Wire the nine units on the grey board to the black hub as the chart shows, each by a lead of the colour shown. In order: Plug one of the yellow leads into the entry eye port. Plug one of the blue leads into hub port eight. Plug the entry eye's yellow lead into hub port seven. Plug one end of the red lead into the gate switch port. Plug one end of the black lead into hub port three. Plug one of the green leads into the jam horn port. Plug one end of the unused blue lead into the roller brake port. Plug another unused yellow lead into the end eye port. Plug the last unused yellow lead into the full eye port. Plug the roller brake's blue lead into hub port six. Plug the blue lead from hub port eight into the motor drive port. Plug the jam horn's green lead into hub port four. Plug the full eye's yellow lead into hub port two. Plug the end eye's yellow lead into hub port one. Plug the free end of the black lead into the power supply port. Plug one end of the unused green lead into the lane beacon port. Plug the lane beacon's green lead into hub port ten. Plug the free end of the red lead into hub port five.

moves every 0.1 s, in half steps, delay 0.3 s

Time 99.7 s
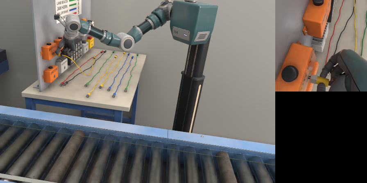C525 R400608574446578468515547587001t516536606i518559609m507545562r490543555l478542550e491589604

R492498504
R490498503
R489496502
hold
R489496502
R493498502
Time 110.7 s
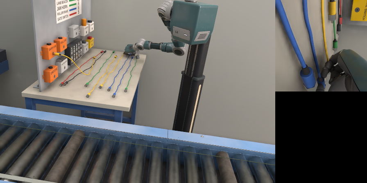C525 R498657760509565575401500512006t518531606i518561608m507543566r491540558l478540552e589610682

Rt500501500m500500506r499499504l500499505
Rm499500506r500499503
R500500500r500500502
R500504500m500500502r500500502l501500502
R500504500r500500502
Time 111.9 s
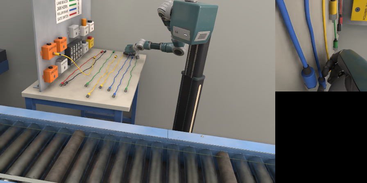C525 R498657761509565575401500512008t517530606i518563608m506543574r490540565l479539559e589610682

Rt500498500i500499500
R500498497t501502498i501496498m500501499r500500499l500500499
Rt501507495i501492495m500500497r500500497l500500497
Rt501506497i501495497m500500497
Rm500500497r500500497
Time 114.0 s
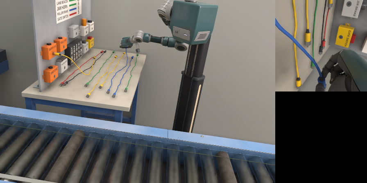C525 R487634741498554584402515488004t518534606i518559607m506545563r490542556l478542551e592602690

R451472410505468484500
R448478410504466485500t501515492i502486492
R447482412501466486500t502517490i503484490
R444486412498466489500m500500499
R443490414496464489500t504513493i497487491
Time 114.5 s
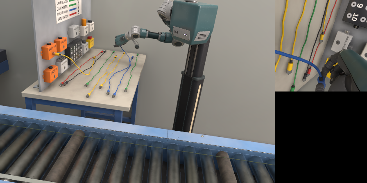C525 R474626718480551584413530462003t517534606i522559608m506545563r490543556l478542551e584597701

R442494418494464491500t505516491i503483489
R442498421493464492500t504520489i504481487
R441504422492464494500t504522486i505479485
R443506424494464495500t504525483i506476482
R442508428492464497500t504527481i506474479
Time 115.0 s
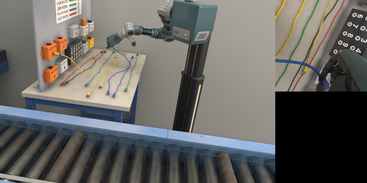C525 R458624697460555573432536436002t518535605i518559608m506545562r490543556l478542551e567593710

R442510431491462498500t505528480i507473478
R440512437490462500500
R438512443490464500500
R434514447490464500500
R430514454492462501500
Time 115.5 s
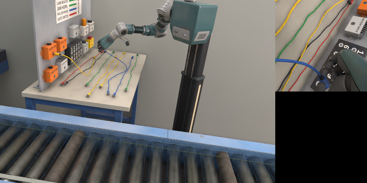C525 R442627678441561553458532415000t517537605i518559608m506545562r490543556l478542551e549588715

R427516464492462501500
R424516475490464503500
R434514487492474504500
R454508498
R476504499
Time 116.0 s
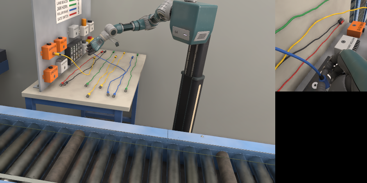C525 R423631666427563526487525404000t517537605i518559608m506545562r490543556l478542551e527574718

R488500499t504524484i506475480r499500499l500501499
R494500498t503520488i505478484m500501498r499501498
Rt503516491i504481487l500501498
Rt502512494i503485491
Ri503486491m500499501l501500500
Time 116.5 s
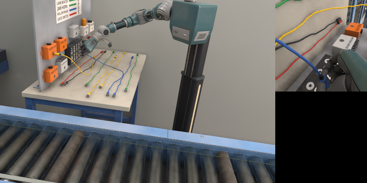C525 R414632666425563522492524403001t517537605i518559608m506546562r490543555l478542550e519569716

hold
Rr500500501l501499501
hold
R507498498
hold
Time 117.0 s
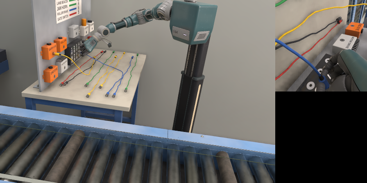C525 R414632666425563522492524403002t517535605i518558608m506545561r489544555l478542550e518569716

R507496498
hold
hold
hold
hold
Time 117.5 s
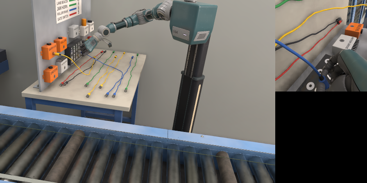C525 R415632666425563522492524403002t517535605i518558608m506545562r490544555l478542550e519569716

hold
hold
hold
hold
hold
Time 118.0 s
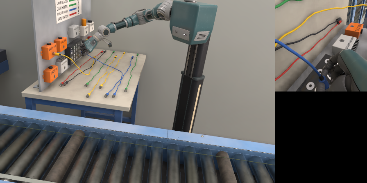C525 R415632666425563522492524403002t517535605i518558608m506545562r490544555l478542550e519569716

hold
hold
hold
hold
R503502500501500498500
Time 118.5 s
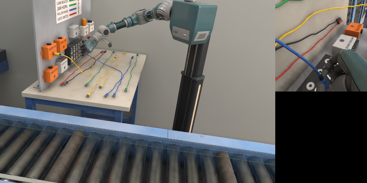C525 R415632666425563522492524403002t517535605i518558608m506545562r490544555l478542550e519569716

R501512498500502490500
R498520499499506479500
R497524500498508473500t502513495m500500501l500500501e451462485
R497526500496508472500e449462481
R499528502496508472500
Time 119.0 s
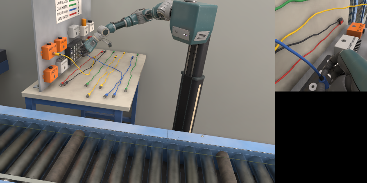C525 R415635666430568523492524403002t517535605i518558608m506545562r490544555l478542550e515566715

R499524502497506475500
R500514503499504484500e478502486
R504504501499502494500t503513494e494504495
hold
hold
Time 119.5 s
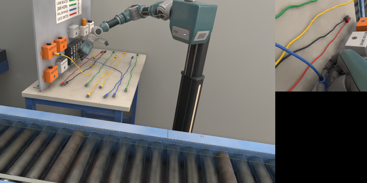C525 R414642667448582525491524403002t517535606i518558608m506545562r490544556l478542551e505560711

hold
hold
R503496500
hold
hold
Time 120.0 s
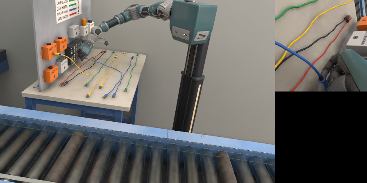C525 R414642667449582525491523403002t518535606i518558608m506545562r490544556l478542551e505560711

hold
hold
hold
hold
hold
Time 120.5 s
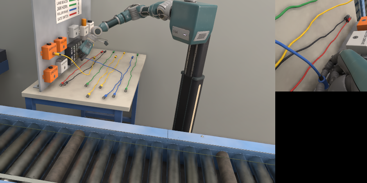C525 R414642667449582525491524403002t518535606i518558608m506545562r490544556l478542551e505560711

hold
hold
hold
hold
hold
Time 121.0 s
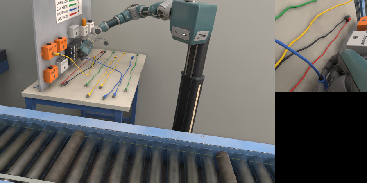C525 R414642667449582525491524403002t518535606i518558608m506545562r490544556l478542551e505560711

hold
hold
hold
hold
hold
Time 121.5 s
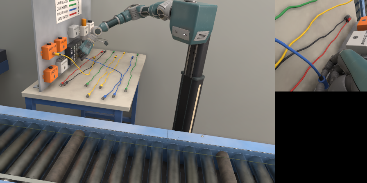C525 R414642667449582525491524403002t518535606i518558608m506545562r490544556l478542551e505560711

hold
hold
R503494500499494502500
R502492501499490502500
R499494502499492502500
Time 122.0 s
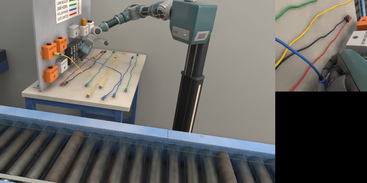C525 R414642667449582525491524403002t518535606i518558608m506545562r490544556l478542551e505560711

R496498502
R494498501
R494496501
Rt501514494i503484489
R497496500t501518491i504482486
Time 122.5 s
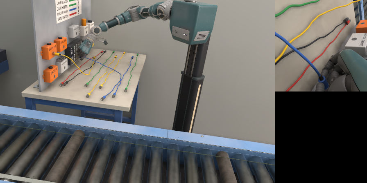C525 R412642667447582521496523403002t518535606i518558608m506545562r490544556l478542551e505563710

Rt502521489i504479484
Rt503523486i505477481
Rt503526484i505475479
Rt503527482i506474477
Rt504528481i507473476
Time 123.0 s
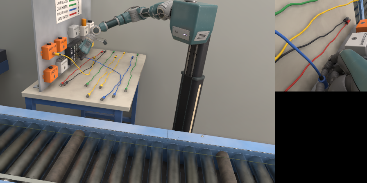C525 R412641667447582521496523403002t518535605i519558607m506545562r490544556l478542551e505564710

hold
R497498500
R496496499
hold
R495494504t503526483
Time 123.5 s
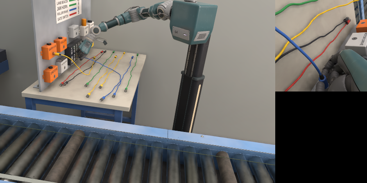C525 R412642667447582521496523403000t519537605i518559607m506545562r490544556l478542551e505564710

hold
R494494501
hold
hold
R496494502
